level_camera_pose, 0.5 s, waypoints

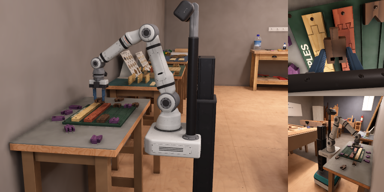R -279 426 1923, 0 100 1, 97 0 -25, 43. Base. Camera 505, 0 21 98, 100 0 0
R430607731500600501597500475043 B500500500

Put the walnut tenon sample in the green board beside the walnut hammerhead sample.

R443608697500600500598500481034
